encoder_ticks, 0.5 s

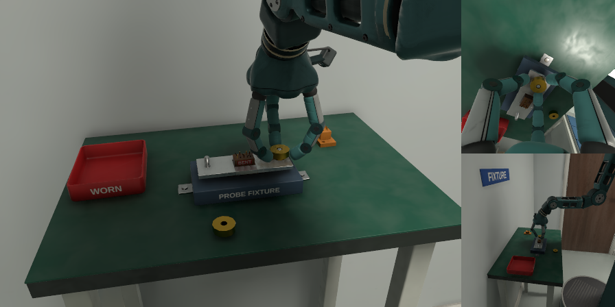R joints -42 6 84 -11 -51 -163, 388 256 57, 0 0 -100, -88 -48 0, 33, tips 0 -25 152, 21 12 152, -21 12 152. Torso joints 823. Base. Camera -102 129 326, 81 34 -48, 37 -93 -4
1570,2114,3009,1925,1463,194,33,0,-25,152,21,12,152,-21,12,152,823,0,0,2048

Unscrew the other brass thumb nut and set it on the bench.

1523,2142,2973,1727,1361,541,39,0,-28,152,24,14,152,-23,13,152,823,0,0,2048
